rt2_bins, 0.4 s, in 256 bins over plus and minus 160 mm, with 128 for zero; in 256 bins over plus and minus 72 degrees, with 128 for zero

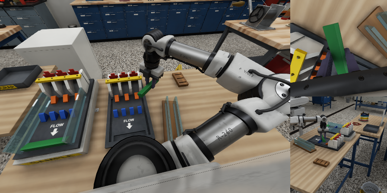R 617 -112 132, 0 0 -100, -75 -66 0, 29. Base. Head -10 52. Camera 244 -14 508, 61 -11 -78, -18 -98 0

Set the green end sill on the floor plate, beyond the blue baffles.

0 92 150 119 128 128 72 254 128 128 128 128 128
